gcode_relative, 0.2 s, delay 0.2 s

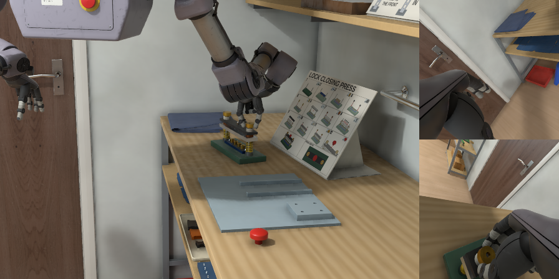R 542 -320 126, 0 -1 -100, 34 94 -1, 23, tips 14 28 125, 22 66 126, 5 65 125, -11 40 64, -27 38 58. L 320 340 175, 0 0 -100, -100 0 0, 96, tips 15 12 123, 26 -105 124, 5 -106 125, -16 -106 122, -40 -102 103. Base. Camera -1298 -578 589, 94 20 -27, 21 -98 1

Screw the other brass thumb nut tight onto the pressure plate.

T1 G91 G1 X0.3 Y0.0 Z0.6 A-0.1 B-0.1 C-23.3 S7.4
T1 M100 (thumb) 0.7 2.8 -1.2
T1 M100 (index) 0.0 -1.2 -0.7
T1 M100 (middle) 0.0 -1.4 -0.5
T1 M100 (ring) 0.0 0.0 -1.4
T1 M100 (little) -0.1 0.0 -1.5
